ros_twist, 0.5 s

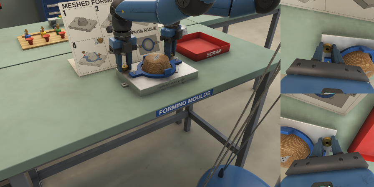R 470 -146 45, 0 0 -100, -8 -100 0, 29. L 578 51 46, 0 0 -100, -55 -84 0, 29. Base. Camera 87 752 478, 43 -72 -55, -86 -50 -2

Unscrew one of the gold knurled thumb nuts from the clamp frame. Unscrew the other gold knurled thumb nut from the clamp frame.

right_twist: {linear: {x: 0.000, y: 0.000, z: -0.001}, angular: {x: 0.00, y: 0.00, z: 0.00}}
right_gripper: {position: 0.044}
left_twist: {linear: {x: 0.000, y: 0.000, z: -0.001}, angular: {x: 0.00, y: 0.00, z: 0.00}}
left_gripper: {position: 0.039}
cmd_vel: {linear: {x: 0.000, y: 0.000}, angular: {z: 0.000}}
